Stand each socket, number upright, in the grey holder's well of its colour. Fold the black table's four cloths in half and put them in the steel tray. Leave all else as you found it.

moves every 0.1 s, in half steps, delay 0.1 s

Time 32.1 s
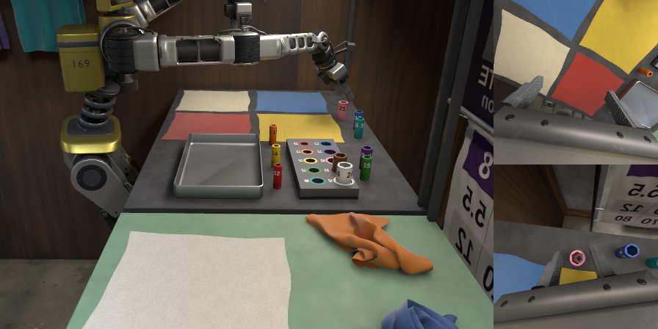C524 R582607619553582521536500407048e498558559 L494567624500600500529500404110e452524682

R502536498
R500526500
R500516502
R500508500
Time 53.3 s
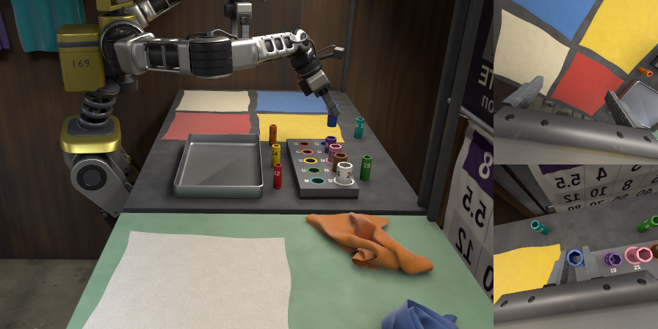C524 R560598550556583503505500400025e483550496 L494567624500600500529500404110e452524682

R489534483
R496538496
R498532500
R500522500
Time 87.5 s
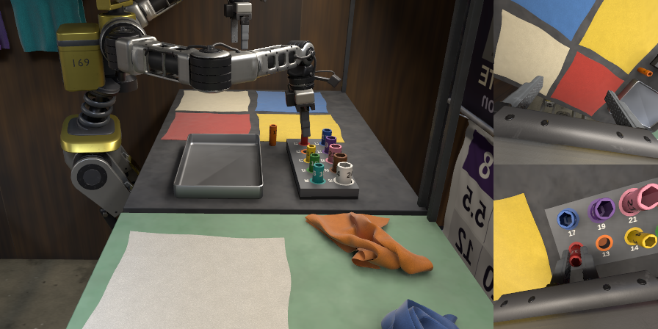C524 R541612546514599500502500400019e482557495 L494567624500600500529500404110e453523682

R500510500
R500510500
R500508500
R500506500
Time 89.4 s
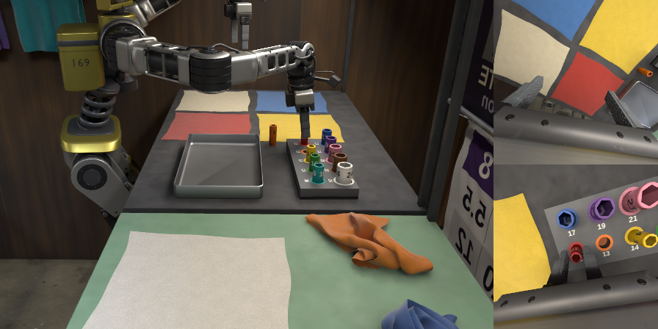C524 R541610546514599500501500400026e482557495 L494567624500600500529500404110e453523682

R469462520500498500504
R451478530
R440492541500498500504
R436500543e498490500
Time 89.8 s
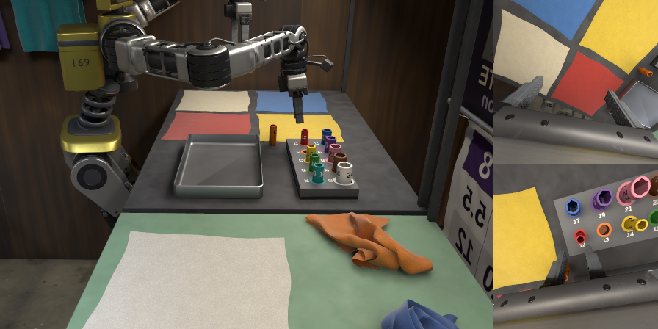C524 R535602550514599500502500400032e482554494 L494567624500600500529500404110e453523682

R438506541e502494504
R453518530500498502500e502504502
R471534519
R486546509
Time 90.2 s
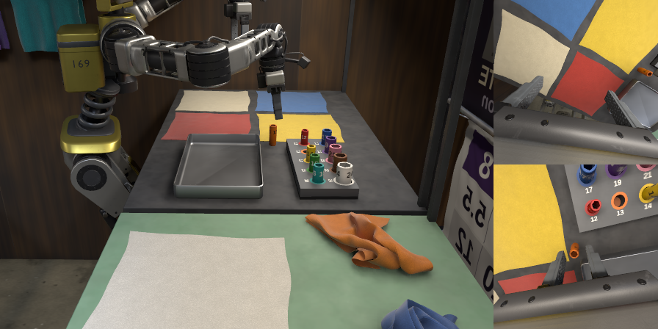C524 R522604559514599500503500400036e482554494 L494567624500600500529500404110e452524681

R496546502
R500540500
R500532500
R500522500
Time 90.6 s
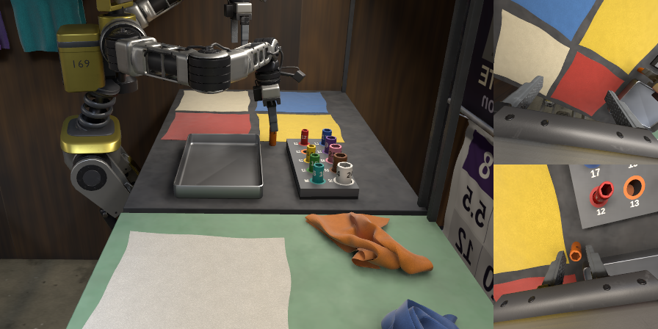C524 R520613560514599500503500400036e482557495 L494567624500600500529500404110e452524682

R500514500
hold
R500502500
hold
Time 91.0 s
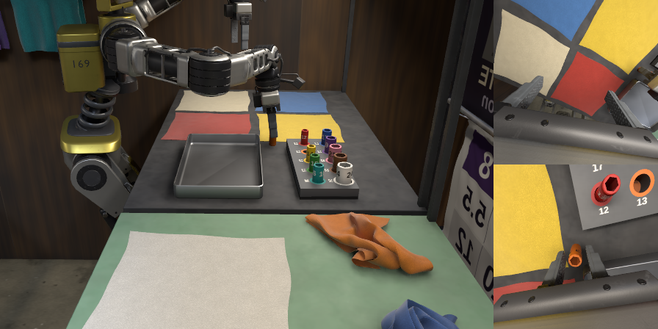C524 R520617560514599500503500400036e482558495 L494567624500600500529500404110e452524682

hold
hold
R500500500500500500464
hold
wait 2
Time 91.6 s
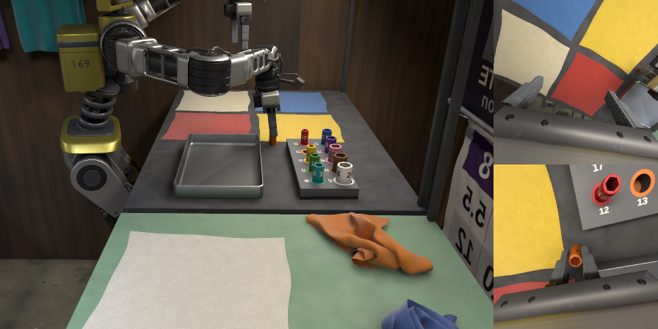C524 R520617560514599500503500400020e482558495 L494567624500600500529500404110e452524682

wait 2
R500488500
R500474500
R500458500
R500446500
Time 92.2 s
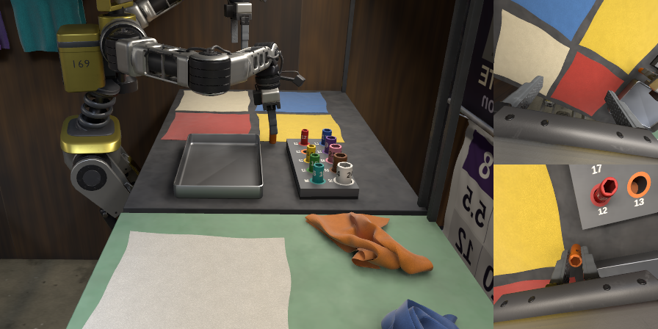C524 R520614560514599500503500400020e482558495 L494567624500600500529500404110e452524682

R502432498
R506428494
R521450473
R538476452e485492485
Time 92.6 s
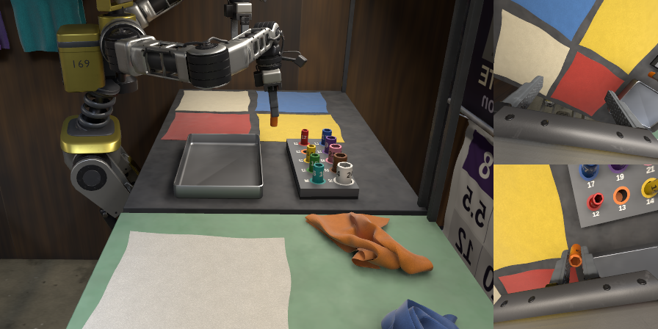C524 R521600559514599500503500400020e482554495 L494567624500600500529500404110e452524682

R547494438500502500500e481494481
R551498433
R551500433
R551500435
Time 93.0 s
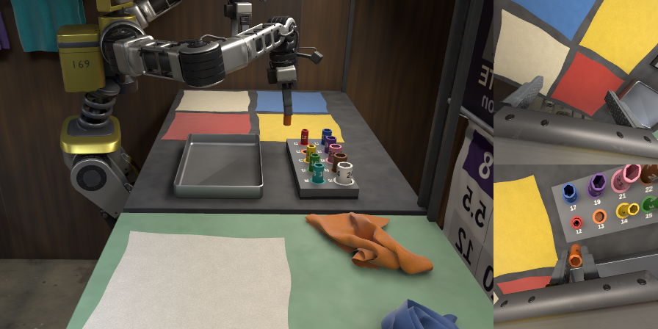C524 R530597547513599501503500400020e478553491 L494567624500600500529500404110e452524682

R545504440
R538510450
R522526469
R509538488
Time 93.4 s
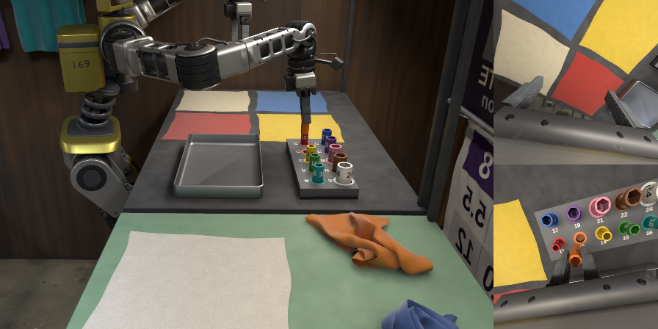C524 R540598534513599501503500400020e477554489 L494567624500600500529500404110e452524682

R502538498
R500532500
R500524500
R500514500
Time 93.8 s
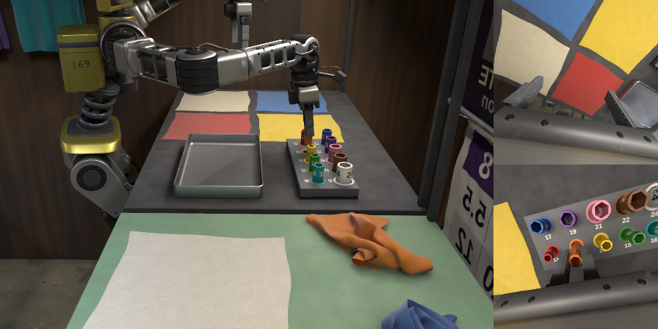C524 R542607532514599500503500400020e476556489 L494567624500600500529500404110e452524681

hold
hold
R500500500
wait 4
R498502500
R498504502
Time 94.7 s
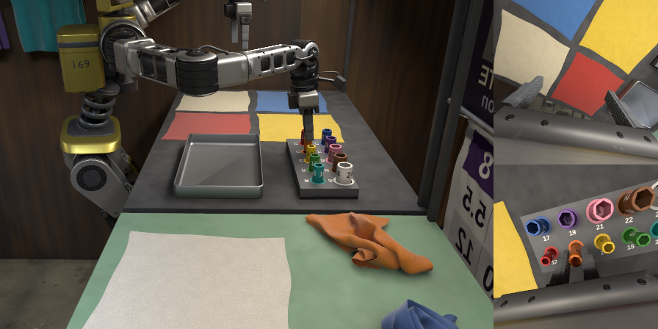C524 R542609532514599500502500400020e476557489 L494567624500600500529500404110e452524681

R500506500
R500506500
R500508500
R500508500
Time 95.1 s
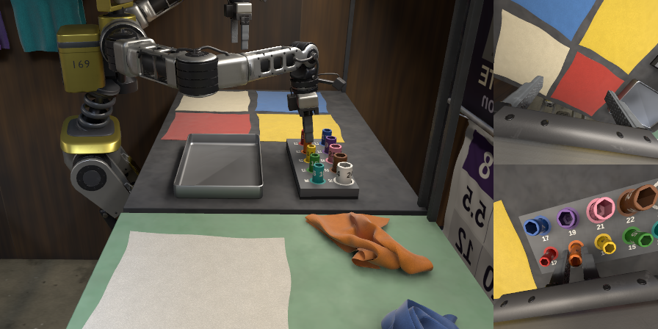C524 R542610532514599500502500400020e476557489 L494567624500600500529500404110e452524681

R500508500
R500510500
R500510500
R500510500
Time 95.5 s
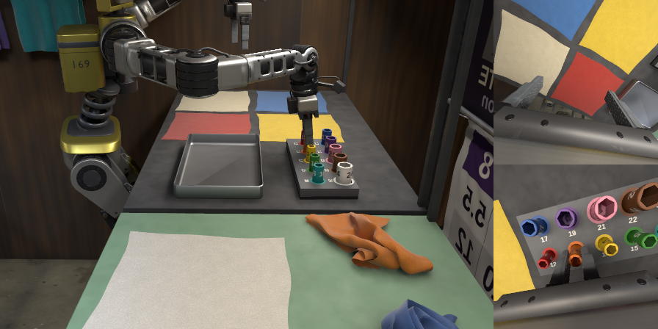C524 R542612532514599500502500400020e476558489 L494567624500600500529500404110e452524681

R500510500
R500508500
R500506500
R500506500
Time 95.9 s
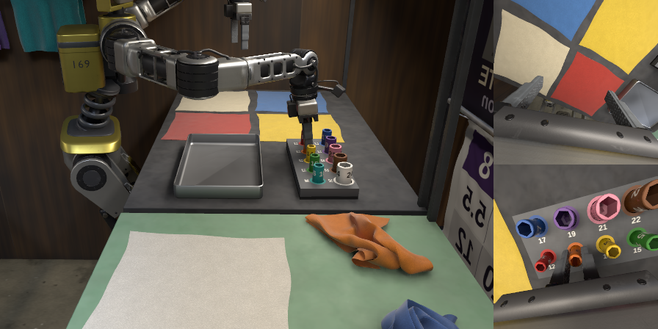C524 R542614532514599500502500400020e476558489 L494567624500600500529500404110e452524681

R500506500
hold
hold
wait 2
R500504500500500500510
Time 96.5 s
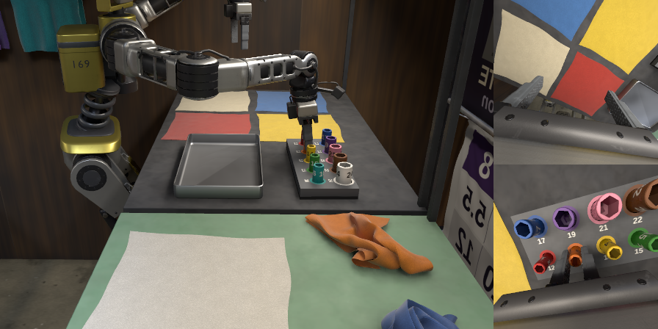C524 R542615532514599500502500400020e476559489 L494567624500600500529500404110e452524681

R500504500500500500507
hold
hold
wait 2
R500486500e502490500
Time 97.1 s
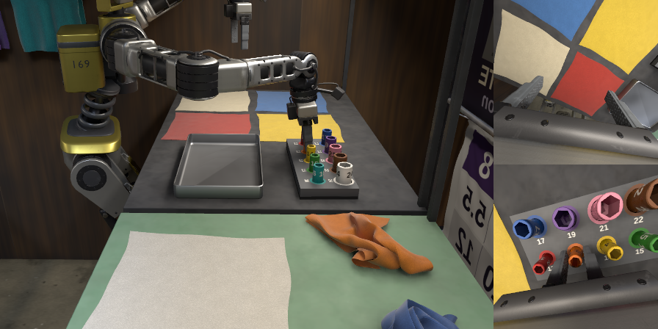C524 R542616532514599500502500400027e476559489 L494567624500600500529500404110e452524681

R500472500e500486500
R500456500e498486500
R498446502e500488500
R492446506500494502500e498484500
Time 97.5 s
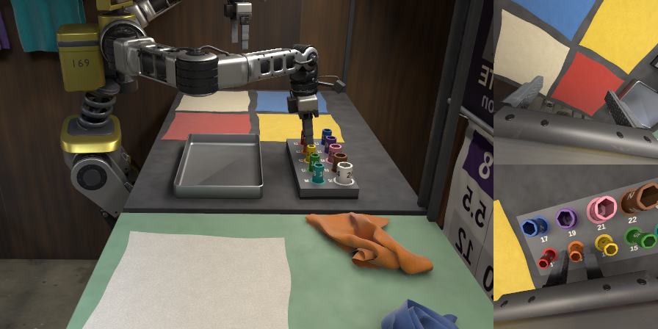C524 R542610532514599500503500400027e476556489 L494567624500600500529500404110e452524682

R485454515498486502503
R475470523498476502500
R467486530498468502500
R466496532498466502500
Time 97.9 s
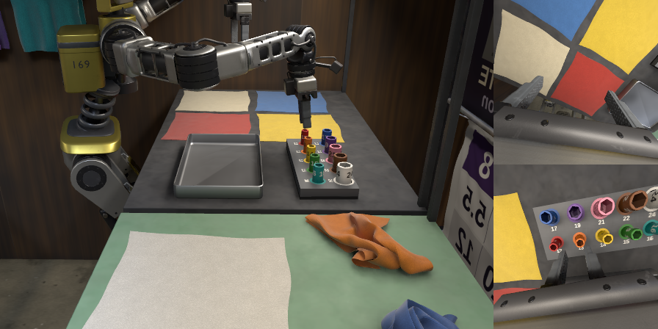C524 R538600535513599501513499401030e476554489 L494567624500600500529500404110e452524681

R466496532498466504503
R464496532498466504500
R464496534498466502500
R464496532498466502500
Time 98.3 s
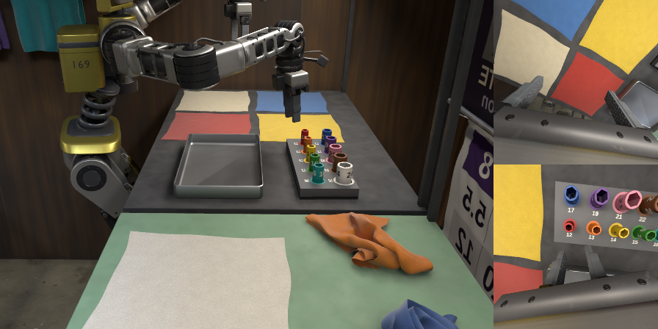C524 R530599542510599502539498408033e476554489 L494567624500600500529500404110e452524681

R464496532496466504503
R466496532496466504500
R466494534498466504500
R464494534498466504500
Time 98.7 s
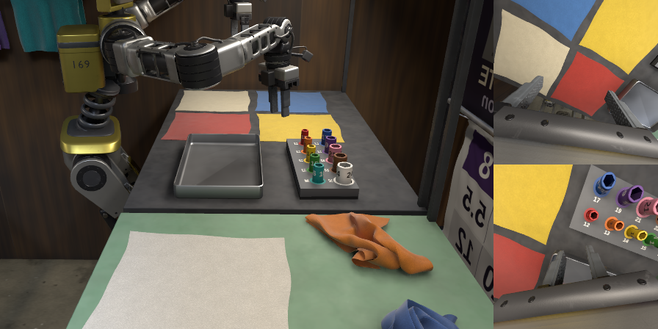C524 R522598549508600502562497421036e477553490 L494567624500600500529500404110e452524681

R464496532498466502503
R466496532498466502500
R466496532498466504500
R464496532498468504500e513488515
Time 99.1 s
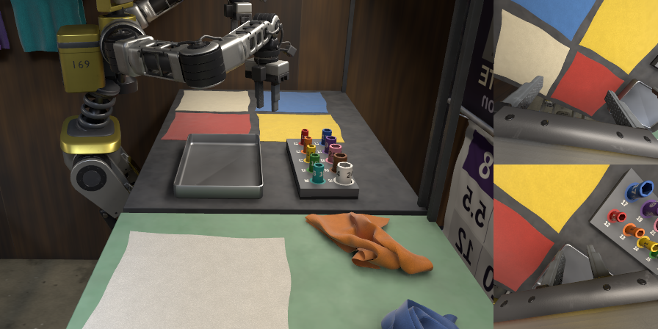C524 R514597557505600502580497440039e479553492 L494567624500600500529500404110e452524681

R464496532498468504503
R467494530498468502500
R469496526498470502500
R473496523498474502500
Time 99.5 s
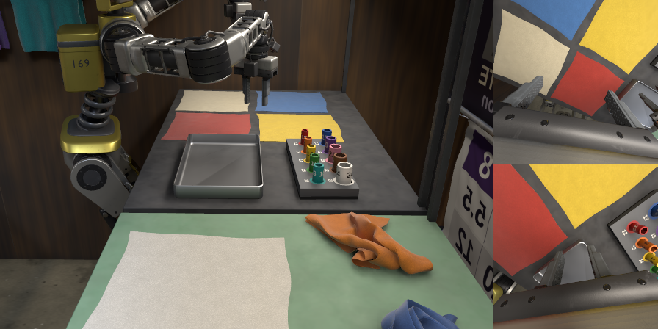C524 R506596564502600502593499462042e482551495 L494567624500600500529500404110e452524682

R477496521498478502500
R483498517498484502500
R487498513500488502503
R490498508500490502500
